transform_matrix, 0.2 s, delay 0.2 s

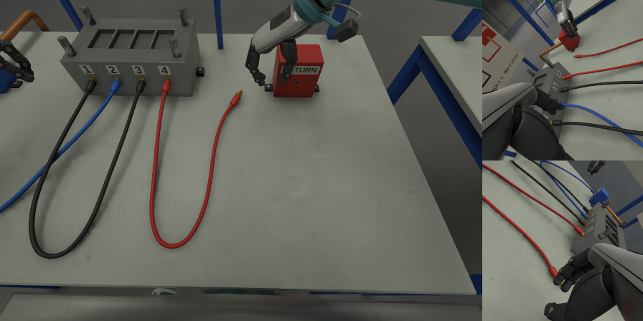R 570 -56 96, 5 -11 -99, 13 99 -10, 27, tips 15 26 124, 23 68 126, 6 68 126. L 450 420 165, 0 0 -100, -65 76 0, 96, tips 15 12 123, 21 -104 125, 4 -107 125. Base. Head 1 59. Camera 168 1 420, 52 1 -86, 2 -100 0
right matrix: -0.991 0.126 0.047 0.570 0.120 0.987 -0.107 -0.056 -0.060 -0.101 -0.993 0.096; gripper: 0.027; thumb: 0.015 0.026 0.124; index: 0.023 0.068 0.126; middle: 0.006 0.068 0.126
left matrix: -0.763 -0.646 0.002 0.450 -0.646 0.763 0.001 0.420 -0.002 0.000 -1.000 0.165; gripper: 0.096; thumb: 0.015 0.012 0.123; index: 0.021 -0.104 0.125; middle: 0.004 -0.107 0.125
base: 0.000 0.000 0.000
head: 0.020 1.030

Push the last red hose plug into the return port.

right matrix: -0.938 0.340 0.066 0.594 0.337 0.940 -0.052 -0.010 -0.080 -0.027 -0.996 0.076; gripper: 0.028; thumb: 0.015 0.025 0.124
left index: 0.021 -0.106 0.124
head: 0.019 1.029
